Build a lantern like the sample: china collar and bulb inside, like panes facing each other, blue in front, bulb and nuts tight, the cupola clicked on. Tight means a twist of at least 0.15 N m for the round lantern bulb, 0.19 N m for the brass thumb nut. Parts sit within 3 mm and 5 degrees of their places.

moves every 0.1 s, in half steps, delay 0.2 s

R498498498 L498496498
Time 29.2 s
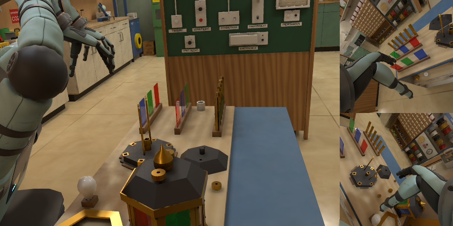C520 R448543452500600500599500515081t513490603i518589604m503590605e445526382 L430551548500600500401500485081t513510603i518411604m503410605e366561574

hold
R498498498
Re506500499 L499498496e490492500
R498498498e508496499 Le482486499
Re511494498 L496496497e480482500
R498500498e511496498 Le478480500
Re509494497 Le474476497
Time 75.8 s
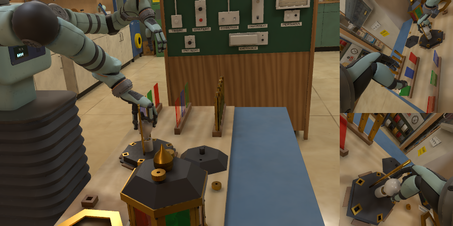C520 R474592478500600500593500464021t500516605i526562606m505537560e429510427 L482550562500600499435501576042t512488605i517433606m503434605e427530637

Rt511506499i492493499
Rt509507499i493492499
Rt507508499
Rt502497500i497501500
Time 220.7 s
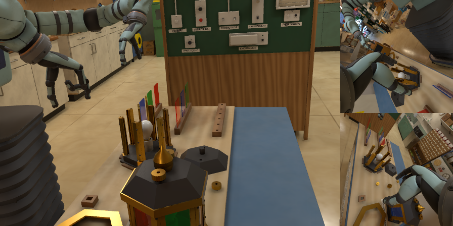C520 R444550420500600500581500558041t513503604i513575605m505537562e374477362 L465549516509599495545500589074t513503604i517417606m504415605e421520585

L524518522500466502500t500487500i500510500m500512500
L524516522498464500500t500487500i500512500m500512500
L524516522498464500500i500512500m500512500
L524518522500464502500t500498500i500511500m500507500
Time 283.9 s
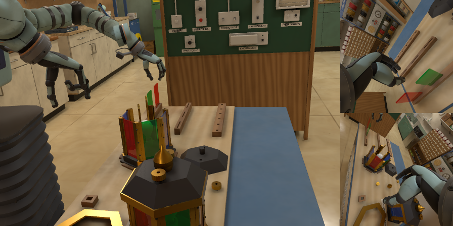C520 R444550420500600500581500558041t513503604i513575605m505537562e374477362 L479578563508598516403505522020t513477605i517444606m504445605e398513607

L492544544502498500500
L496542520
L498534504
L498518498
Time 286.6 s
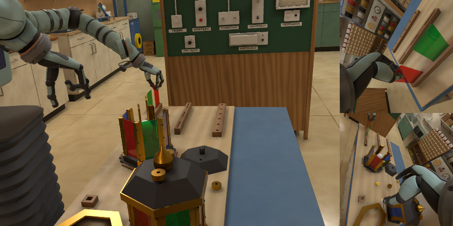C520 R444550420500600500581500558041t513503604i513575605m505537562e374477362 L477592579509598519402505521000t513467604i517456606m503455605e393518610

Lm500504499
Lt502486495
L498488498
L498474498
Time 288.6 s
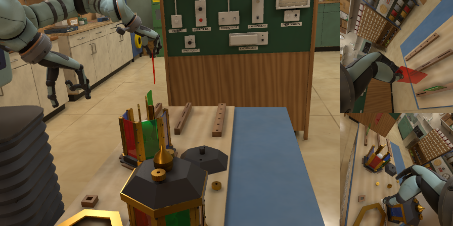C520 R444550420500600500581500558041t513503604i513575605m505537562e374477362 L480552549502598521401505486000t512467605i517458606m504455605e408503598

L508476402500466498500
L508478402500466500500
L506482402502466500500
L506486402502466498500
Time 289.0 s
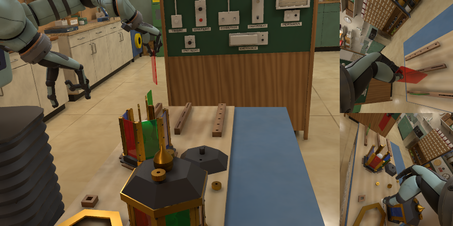C520 R444550419500600500581500558041t513503604i513575605m505537562e373477362 L482547527497598521408505461000t512467605i517458606m504455605e423497577

L508490402500468498500
L508496402498468500500
L506508408498468498500
L506524418500472498500
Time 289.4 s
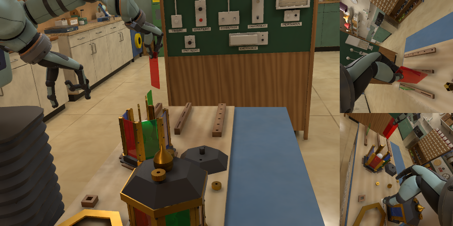C520 R444550419500600500581500558041t513503604i513575605m505537562e373477362 L484545505491597520421505439000t512467605i517458606m504455605e430491549

L504534442500480498500
L500538474500490498500
L498530498
hold
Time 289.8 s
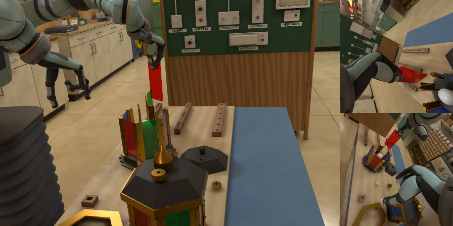C520 R444550419500600500581500558041t513503604i513575605m505537562e373477362 L485551489488597519434506425000t512467605i517458606m504455605e429497523

L498500506
hold
hold
hold
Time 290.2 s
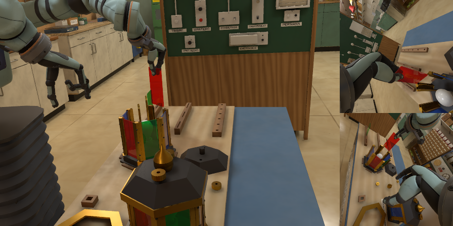C520 R444550420500600500581500558041t513503604i513575605m505537562e373477362 L485554489488598519434506425000t512467605i517458606m504455605e429500522

hold
L496498506t503484494i499508496
hold
hold
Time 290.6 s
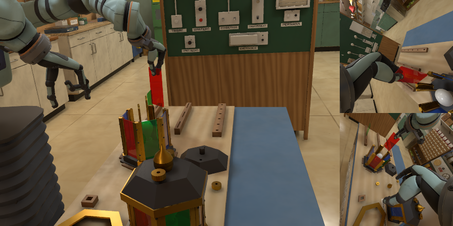C520 R444550419500600500581500558041t513503604i513575605m505537562e373477362 L485554489488598519434506425000t512467605i517458606m504455605e429500522

hold
Li500511496
hold
hold
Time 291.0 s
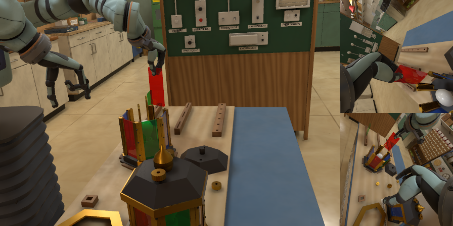C520 R444550419500600500581500558041t513503604i513575605m505537562e373477362 L485555489488598519434506425000t513466604i517456606m504455605e430499523

L496498504
L496500504498502500500
hold
L498500504
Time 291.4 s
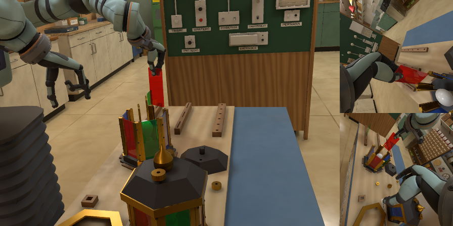C520 R444550419500600500581500558041t513503604i513575605m505537562e373477362 L485555489488598518434506425000t513466604i518456606m504455605e430499523

hold
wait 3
L496496504
hold
L498496504
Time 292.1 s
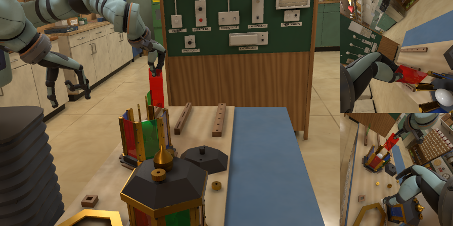C520 R444550419500600500581500558041t513503604i513575605m505537562e373477362 L485555490488598518434506425000t513466604i518456606m504455605e430500523

hold
L498496504
L498500504500498500500
L498504504
L498506504
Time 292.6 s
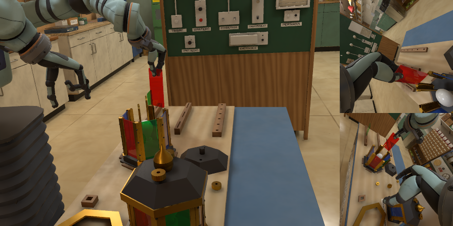C520 R444550419500600500581500558041t513503604i513575605m505537562e373477362 L485555490488598518434506425000t513466604i518456606m504455605e430500524

L498506502
L496506502
L496506502
L496508502
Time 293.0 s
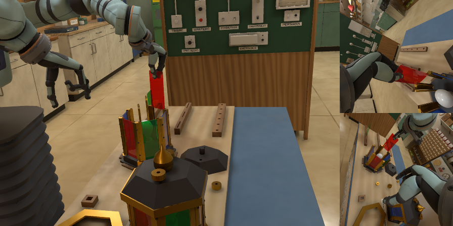C520 R444550419500600500581500558041t513503604i513575605m505537562e373477362 L486557490488598518434506425000t513466604i518456606m504455605e430501523

L498508502
L498504504
L496500504
hold
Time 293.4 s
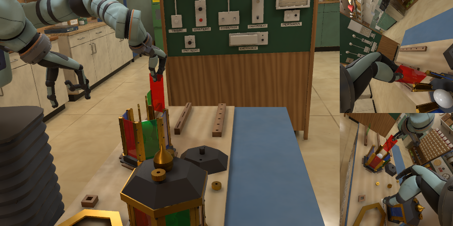C520 R444550419500600500581500558041t513503604i513575605m505537562e373477362 L486560490488598518434505425000t513466604i518456606m504455605e430502523

hold
L496514500
L496532500
L496540500
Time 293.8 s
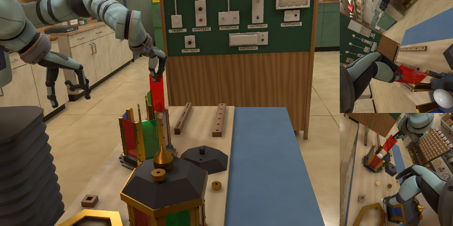C520 R444550419500600500581500558041t513503604i513575605m505537562e373477362 L485560490488598518434506425000t513466604i518456606m504455605e430502524

L496542500
L496544502
L496546502
L496546502
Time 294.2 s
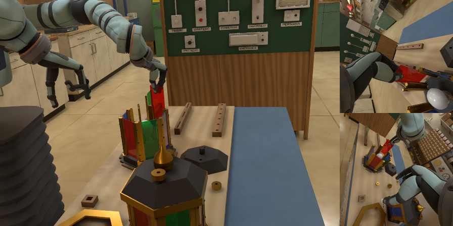C520 R444550419500600500581500558041t513503604i513575605m505537562e373477362 L485570490488598518434505425000t513466604i518456606m504455605e431508522

L496548500
L496542500
L496532502
L496524502
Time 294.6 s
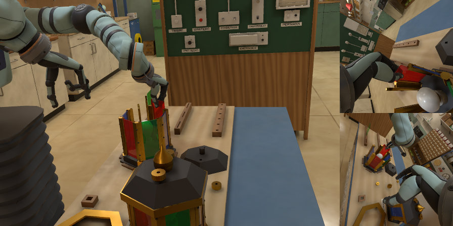C520 R444550419500600500581500558041t513503604i513575605m505537562e373477362 L485581489487598518434505425000t513466604i518456606m504455605e431515521

L496514502
L498504504
hold
hold
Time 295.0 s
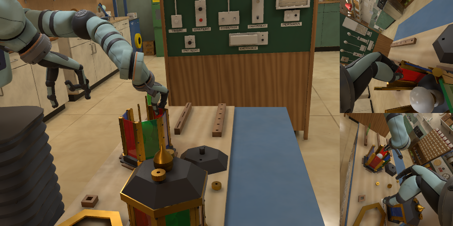C520 R444550419500600500581500558041t513503604i513575605m505537562e373477362 L485586489488598518434506425000t513466604i518456606m504455605e430519520

hold
Lt501493498i499506498m500502499
L496498502t501500500i500501500m500501500
Lt500501500i500499500m500499500
Lt500501500i500498500m500498500
Lt500501500i500497500m500497500
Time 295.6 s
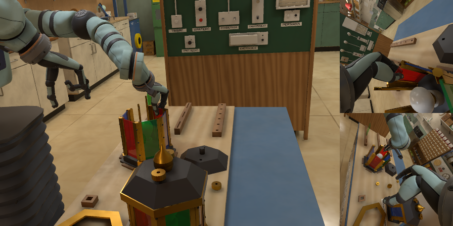C520 R444550419500600500581500558041t513503604i513575605m505537562e373477362 L485586489488598518434506425000t513468605i518455606m504455605e430519520

Lt500502499i500493501m500497500
Lt500508499i500488500m500492500
Lt500510499i500484498m500492500
Lt500506500i500489499
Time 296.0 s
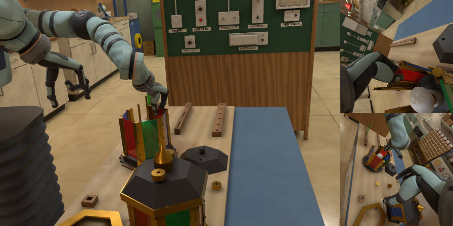C520 R444550419500600500581500558041t513503604i513575605m505537562e373477362 L485586489488598518434505425005t513470604i518454607m504452605e430519520

Li500497499
hold
hold
L498484502
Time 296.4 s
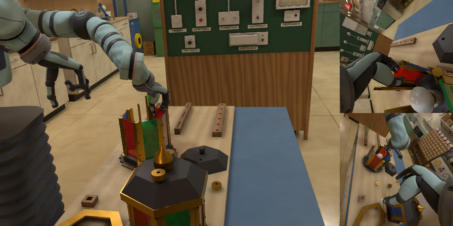C520 R444550419500600500581500558041t513503604i513575605m505537562e373477362 L485586489488598518434505425022t513478604i518442605m504444605e430519520

L498464502i500501500
L498446504
L496434504
L494434518502508500500
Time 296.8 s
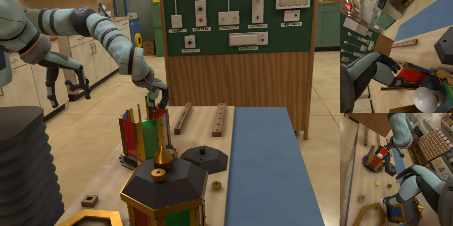C520 R444550419500600500581500558041t513503604i513575605m505537562e373477362 L485582489488598518434506425021t513477604i518444605m504444605e431517520

L490444542502520502500
L484460564502528504500
L482476574502532504500
L482490576504534504500e500490600
